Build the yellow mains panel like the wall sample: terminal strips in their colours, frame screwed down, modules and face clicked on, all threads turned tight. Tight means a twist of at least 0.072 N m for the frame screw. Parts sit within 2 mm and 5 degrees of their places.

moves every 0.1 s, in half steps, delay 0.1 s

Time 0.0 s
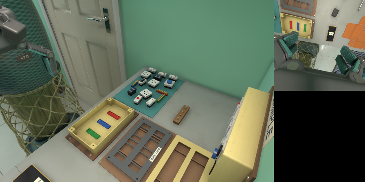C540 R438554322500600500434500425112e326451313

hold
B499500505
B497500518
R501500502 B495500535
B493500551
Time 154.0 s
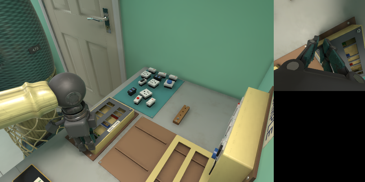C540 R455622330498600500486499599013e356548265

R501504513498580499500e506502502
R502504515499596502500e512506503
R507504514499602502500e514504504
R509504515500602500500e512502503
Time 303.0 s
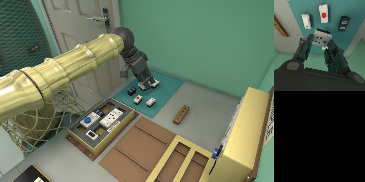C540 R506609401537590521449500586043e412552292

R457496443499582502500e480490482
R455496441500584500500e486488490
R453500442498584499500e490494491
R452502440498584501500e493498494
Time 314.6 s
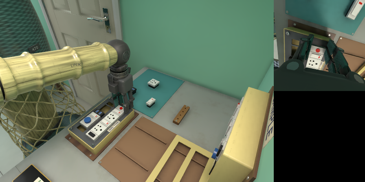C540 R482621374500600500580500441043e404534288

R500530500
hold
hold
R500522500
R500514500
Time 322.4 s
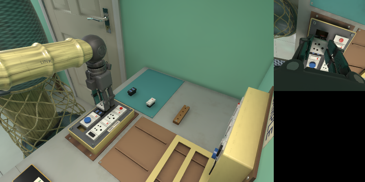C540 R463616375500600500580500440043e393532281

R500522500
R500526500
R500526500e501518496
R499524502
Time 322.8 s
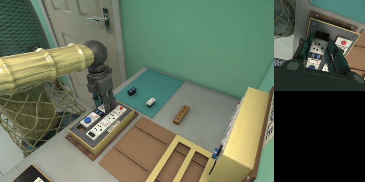C540 R463621375500600500580500440043e394533281

R500530500
hold
hold
R500522500
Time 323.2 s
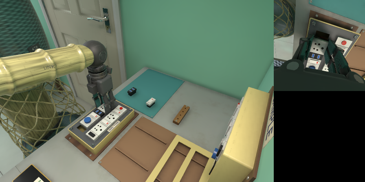C540 R463621375500600500580500440043e394534281

R500514500
R500506500
R499498502
R499496502
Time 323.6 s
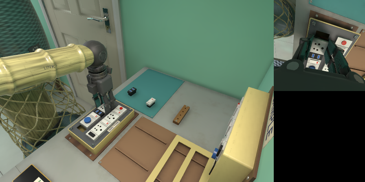C540 R463621375500600500580500440043e394534281

hold
hold
R499496502500500500510
R499496502500500500507
hold
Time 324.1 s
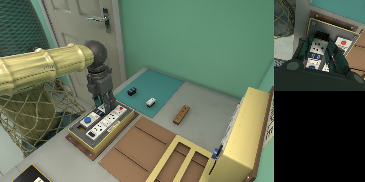C540 R463621375500600500580500440045e394533281

R500500500
R500492500e500504500
R500478500
R511470505500488500500
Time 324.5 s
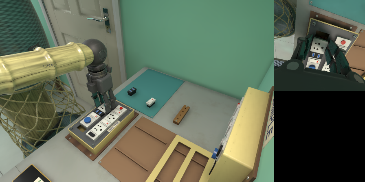C540 R463620375500600500580500440050e393533281

R530470510500470500500
R553478518499452502500e537494524
R570490524499436502500e552506532
R579498529500426500500e560510540
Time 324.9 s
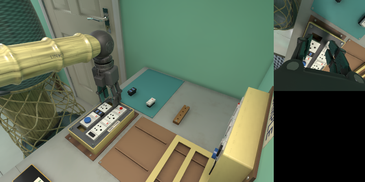C540 R472613377500600500593500464050e397531284

R581500529500424500500e559508542
R581500529501424498500e557508544
R582500527501422498500e556512546
R582502527501422498500e552512545
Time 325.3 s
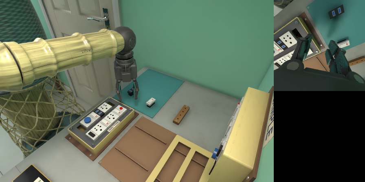C540 R487613383499600500599501513050e410532293

R582500527501424498500e553512549
R573506527501430498500e548516546
R559520521499444498500e538520537
R536532511499464498500e526520525
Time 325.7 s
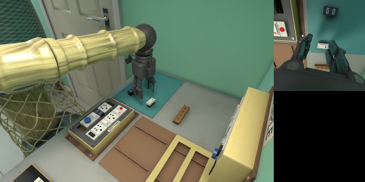C540 R506615389499600500574500568050e422536303

R515534504501484498500e512524509
R504528501
hold
hold
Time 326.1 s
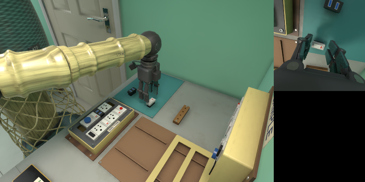C540 R509621390500600500566500576050e425540306

hold
hold
R500512500
R499522502
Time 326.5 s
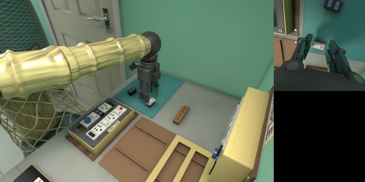C540 R509621390500600500566500575050e425540306

R499528502
R500524500
R500514500
hold
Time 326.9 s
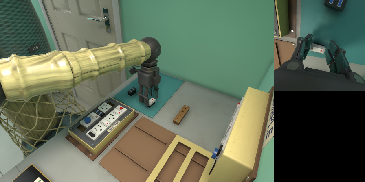C540 R509626390500600500566500575050e426542307

hold
R498500499500500500460
R498502499500500500460
R500500500500500500460
R499500502500500500490
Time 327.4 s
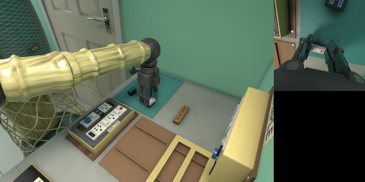C540 R509627390500600500566500575043e426542307

R499500502500500500490
R500500500500500500490
hold
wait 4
R500486500e500500500
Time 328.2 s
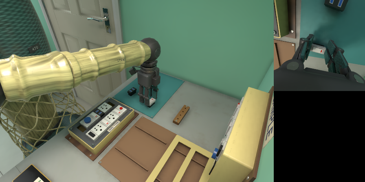C540 R509627390500600500566500575043e426542307

R499468502e498488499
R498448501e496476499
R496434501e493470496
R484438498499510502500e489468493
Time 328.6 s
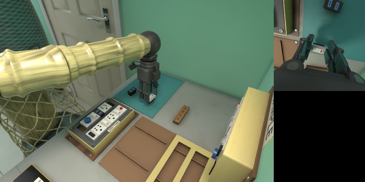C540 R509619390500600500566499575043e425540306

R472452497499524502500e481470485
R458466493500546500500e473474476
R445480490500568500500e468480471
R435492489500578500500e465484468
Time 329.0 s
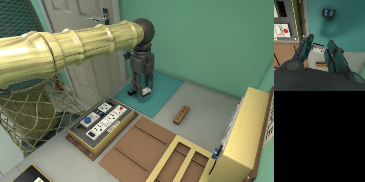C540 R502609389500600500583500556043e421533303

R431498488500578500500e460484465
R429502488499578502500e461486467
R429502488499578502500e462488470
R429500488499578502500e460488469
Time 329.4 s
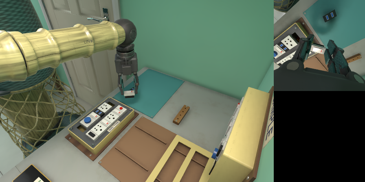C540 R487609386501600500600499500043e413530295

R429502488502578501500e458486471
R437508490502570501500e465492476
R449518491499558502500e474500481
R472528495499534502500e488510489
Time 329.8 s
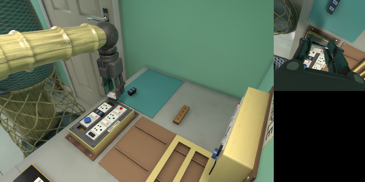C540 R472610384501600500586500449043e404527289

R490532497e499514496
R498520501e502510499
R499506502
hold
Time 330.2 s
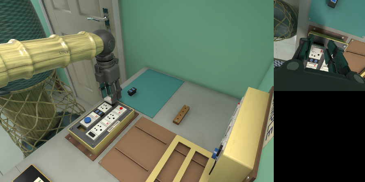C540 R470615383500600500580500440043e402529287

hold
R502506501
R502514501
R502520501
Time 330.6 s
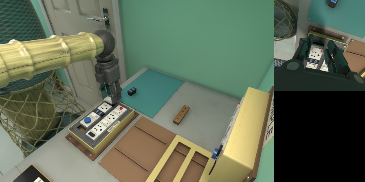C540 R470615383500600500580500440043e403530287

R502522501
R500524500
R500526500e502518499
R500522500
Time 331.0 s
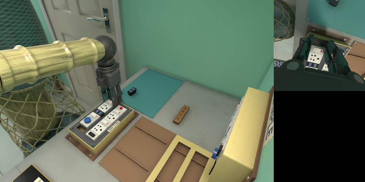C540 R470620383500600500580500441043e404531288

R500528500
R500530500
hold
hold
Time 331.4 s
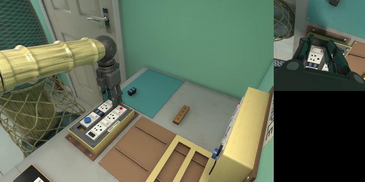C540 R470620383499600499580500441043e404532288

R500522500
R500514500
R500504500
R500498500
R500496500
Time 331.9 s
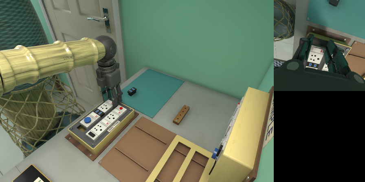C540 R470620383499600499580500441043e404531288

hold
hold
R502496501502500499510
R502496501502500499507
R500498500500500500500
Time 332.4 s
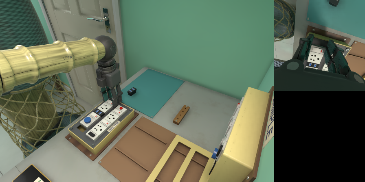C540 R470620383500600500580500440047e404531288

hold
R499492502e499504498
R499478502
R505472505500490500500
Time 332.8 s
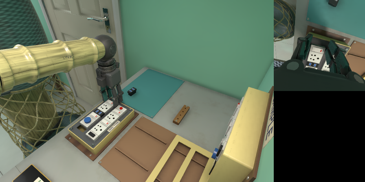C540 R470620383500600500580500440050e403531288

R516472517500470500500
R528480528500450500500e527496522
R536490536500434500500e538506528
R537498539500426500500e543508534
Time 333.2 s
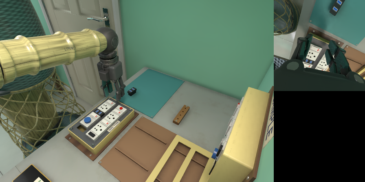C540 R472614386500600500588500453050e406529290

R539500539500424500500e542506536
R541500542500424500500e542510536
R541500542500424500500e540512535
R541500540500424500500e540510537
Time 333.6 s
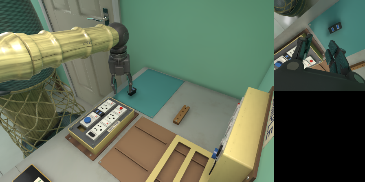C540 R482613395500600500599500513050e415531298

R539500539500424500500e538510537
R534508536501432498500e531512531
R528522528501446498500e526518525
R518530517500464500500e520524518
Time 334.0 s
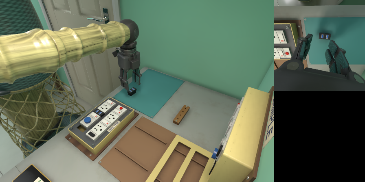C540 R490614403500600500577500563050e424533306

R508534508
R501526502501496498500
R500512500501500498500
hold
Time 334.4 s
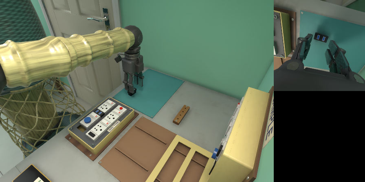C540 R493621406500600500566500575050e427537308

hold
hold
R499510502
R499522504
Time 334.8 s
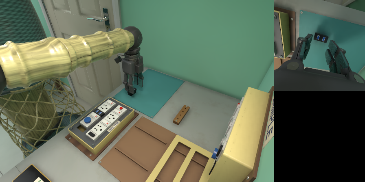C540 R493621406500600500566500575050e427537308

R499526504
R499524502
R498514499e502514501
hold
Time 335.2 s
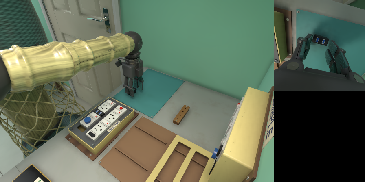C540 R493626406500600500566500575050e428539309

R500500500
R500500500500500500460
R500500500500500500460
R500500500500500500460
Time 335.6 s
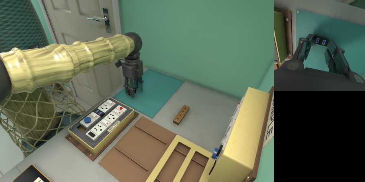C540 R493627406500600500566500575043e428540309

R500500500500500500490
R500500500500500500490
R500500500500500500490
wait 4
R499482502
R499464502
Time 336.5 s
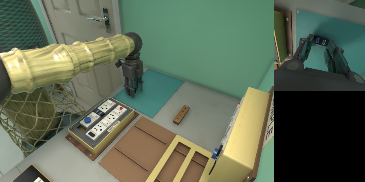C540 R493627406500600500566500575043e427540309

R498444499e493474496
R493434494500502500500e486470490
R481436478500516500500e473466476
R465448458500532500500e457468460
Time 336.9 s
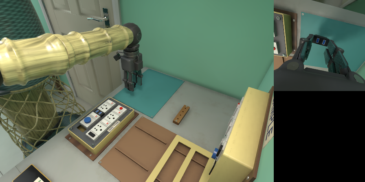C540 R492616405500600500566500575043e426535307

R446470436500546500500e440480443
R434490421499556502500e425486431
R429500415501560502500e417494429
R428500413499562502500e411496429
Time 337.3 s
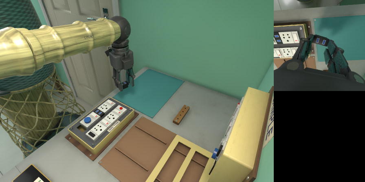C540 R481609393501600500587499550043e413530296

R428500413499560502500e406498432
R428500413500562500500e401498437
R428500413500562500500e397500442
R425500414499562502500e392502445
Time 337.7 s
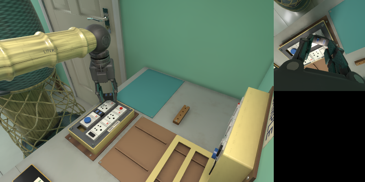C540 R466609374501600500600499506043e392529281

R427502415499560502500e389510449
R429502415499560502500e388516454
R434508421499558502500e392516462
R441516431499550502500e406518472
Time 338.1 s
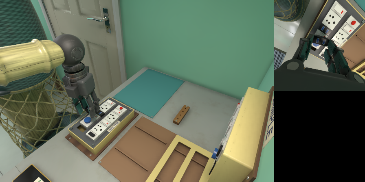C540 R450609355501600500592500461043e368531269

R465528458499530502500e446518484
R488532484e483514494
R501524498e506510502
R501508502
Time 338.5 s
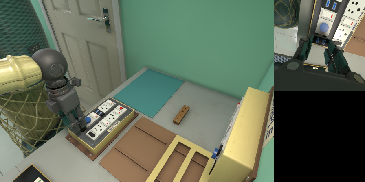C540 R442614346500600501580500440043e354535265

hold
hold
hold
hold
hold
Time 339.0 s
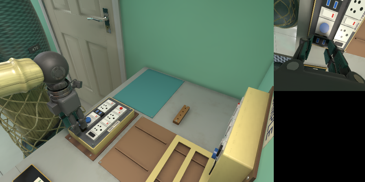C540 R442615346500600500580500440043e355535265

R501500502
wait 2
R500498500
hold
R500502500
R498508499
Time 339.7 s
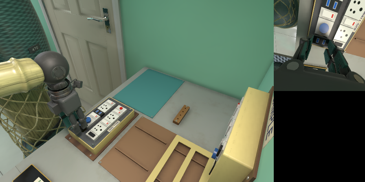C540 R442615346500600500580500441043e355535265

R498516499
R499522502
R499524502
R500528500498500499500
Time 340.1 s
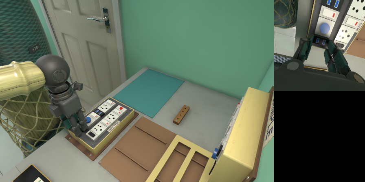C540 R442618346500600501580500440043e355536265

R500524500
R500526500
R500530500
hold
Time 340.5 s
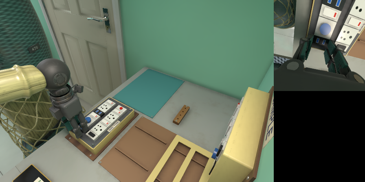C540 R442620346501600500580499440043e355537265

hold
R501520498
R500512500e504510499
R500504500
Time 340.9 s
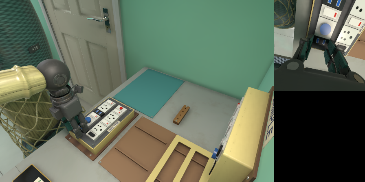C540 R442621346501600501580500441043e355537265

R500498500
R500496500
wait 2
R500496500499500502510
R500496500499500502507
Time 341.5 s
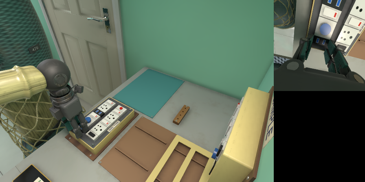C540 R442621346501600501580500440043e355538265

R500496500
hold
R500492500
R500476500
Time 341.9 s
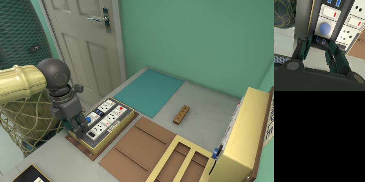C540 R442620346500600501580500440050e355537265

R517466496
R547470485
R577480474e541494511
R595492469e554500514
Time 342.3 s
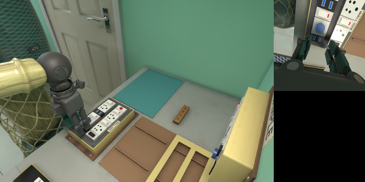C540 R444615345500600500580500440050e357534266

R604500467500500500474e561494518
R606500467e563496520
R604498467e564500523
R604500467e564500525
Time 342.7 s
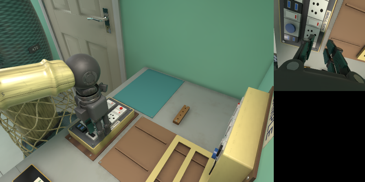C540 R468613337499600501580501440026e370533270

R604500465e563500527
R604500465e565504529
R606498466e570502535
R604500465e569506537
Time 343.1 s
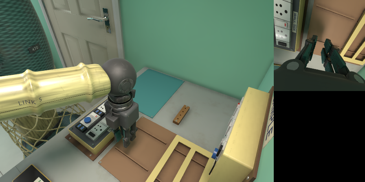C540 R490613329499600501580501440024e385534276

R604498465e567510538
R604500465e571512543
R604500467e572514548
R606500466e575514555
